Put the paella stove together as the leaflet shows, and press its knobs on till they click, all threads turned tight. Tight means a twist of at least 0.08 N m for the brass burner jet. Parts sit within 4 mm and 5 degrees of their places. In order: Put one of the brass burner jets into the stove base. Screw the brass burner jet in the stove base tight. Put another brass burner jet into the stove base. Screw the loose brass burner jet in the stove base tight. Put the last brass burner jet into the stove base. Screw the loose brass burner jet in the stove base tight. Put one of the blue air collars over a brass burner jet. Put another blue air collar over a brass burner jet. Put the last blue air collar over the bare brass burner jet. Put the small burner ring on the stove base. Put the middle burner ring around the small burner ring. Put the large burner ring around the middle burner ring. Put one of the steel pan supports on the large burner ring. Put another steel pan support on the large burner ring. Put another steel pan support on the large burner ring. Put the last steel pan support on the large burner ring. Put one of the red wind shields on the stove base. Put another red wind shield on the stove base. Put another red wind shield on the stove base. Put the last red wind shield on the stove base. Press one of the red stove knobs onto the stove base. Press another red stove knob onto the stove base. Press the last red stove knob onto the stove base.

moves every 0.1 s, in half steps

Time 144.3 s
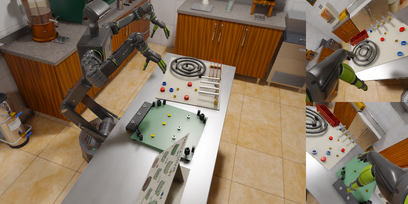C541 R508690545500600499600500494096t515488623i521606624m504606625r487607622l472604602e435671495 L519690655500600500400500505096t515512623i521394624m504394625r487393622l472396602e477675723

R497496503
hold
R497496503
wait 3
Ri501500500r500495501
Rm501500500r500472499l501485506
Ri502500500m502500500r501440477l505454502
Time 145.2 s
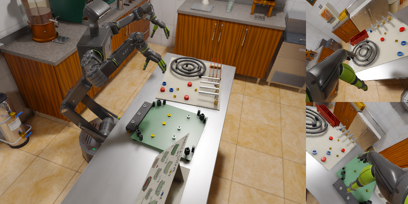C541 R508689545500600499600500494096t515488623i522605624m504606625r487597623l472601604e435671495 L519690655500600500400500505096t515512623i521394624m504394625r487393622l472396602e477675723

Rr502442452l507437477
Rr505467448l506454454
Rr503493469l504482458
Rr500500492
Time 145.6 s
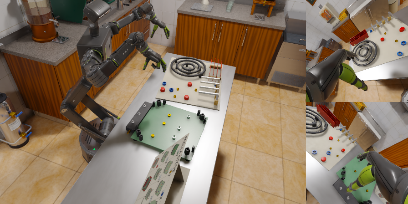C541 R508689545500600499600500494096t515488623i523606624m506606625r490540569l478538566e435671495 L519690655500600500400500505096t515512623i521394624m504394625r487393622l472396602e477675723

Rr500500498l501500496
R504498504501498501500t500509501i501487501m500490500r499500498l500501498 L497500509
R523498514503490500500t500512501i501485501m500488500l500501498 L495504528
R546498527501480499500t500513501i500487500m500488500 L493508554
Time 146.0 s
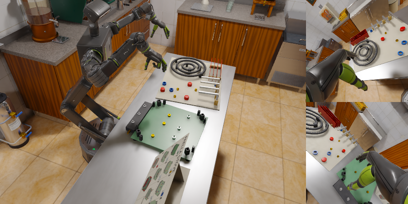C541 R510689546500600501600500498086t515496624i524594626m506598625r490540567l478539560e436671496 L519691657500600500400500505096t515512623i521394624m504394625r487393622l472396602e475676725

R572502541499466499500t500512500i500489500m500488500 L490512579
R589510549500456500500t500513500i500488500m500488500 L489514592
R593524550501446499500t500512500i500488500m500488500 L489514595
R589542546503440497500t500512500i500488500m500488500e564514537 L490512585
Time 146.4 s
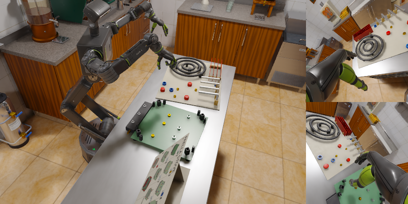C541 R528692556499600500596501528056t515511624i524580625m506583625r490540566l478539560e450670503 L517694675500600499400500505096t515512623i521394624m504394625r487393622l472396602e464682738

R579562539503436497500t500510500i500489500m500488500e564530537 L490508565
R564580531503434497500t500509500i500495500m500489500e560548533 L492504540
R544598520503432497500t500508500i500496500m500495500e550558526 L495500517
R527608512503434497500t500503500m500496500
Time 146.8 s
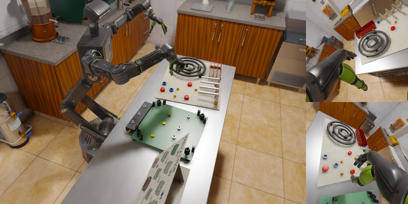C541 R543709563499600500571500571033t515522624i524570625m506570625r490540566l478539560e463679510 L516696686500600500400500505096t515512623i521394624m504394625r487393622l472396602e457685743

R516612507501438499500i500499500m500499500 L497498497
R509610505500444497500t500505499i499496499m500495499r500500499
R506604506501452496500t500502500i500499500m501499500
R504592504501464499500
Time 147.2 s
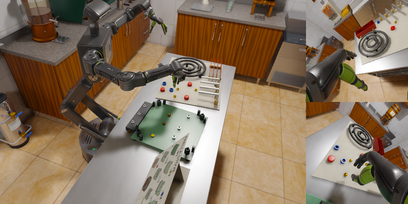C541 R546733564500600500536500593025t515526624i523567625m506567625r490540566l478539560e470693515 L516696685500600500400500505096t515512623i521394624m504394625r487393622l472396602e457685743

R501568501500480500500i500502500e515532519
R500542500500492500500i500501500m500501500e509512511
R499518499e502504504
Re500506503
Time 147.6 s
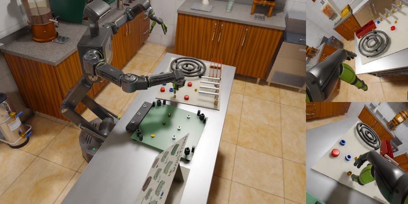C541 R547744565500600501527499596028t515525624i524568625m507568625r490540566l478539560e472697518 L516696685500600500400500505096t515512623i521394624m504394625r487393622l472396602e457685743

hold
R497496500
hold
hold
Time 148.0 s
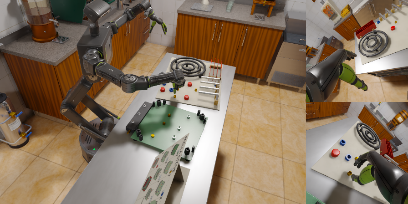C541 R547744565500600501527500596028t515525624i524568625m507568625r490540566l478539560e472698518 L516696685500600500400500505096t515512623i521394624m504394625r487393622l472396602e456685743

hold
hold
R497498497 L496496499
hold
R497498497
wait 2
